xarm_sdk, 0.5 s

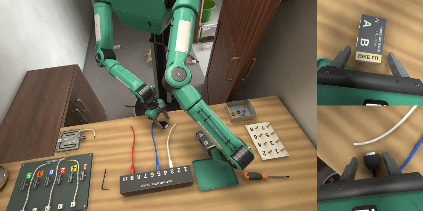R 460 312 39, 5 50 -86, 99 -11 0, 60. L 473 589 45, -38 -44 -82, -76 65 0, 85. Camera 850 552 830, -49 -33 -81, -48 87 -6
right.set_servo_cartesian([459.9, 311.6, 39.1, -179.8, -30.4, 83.5])
right.set_gripper_position(462)
left.set_servo_cartesian([473.0, 588.8, 44.5, -180.0, -35.3, -130.7])
left.set_gripper_position(657)

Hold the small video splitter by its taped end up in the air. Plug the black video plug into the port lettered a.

right.set_servo_cartesian([461.6, 309.3, 16.1, -179.8, -30.3, 83.1])
right.set_gripper_position(463)
left.set_servo_cartesian([473.2, 588.4, 19.2, -179.9, -35.3, -130.3])
left.set_gripper_position(658)
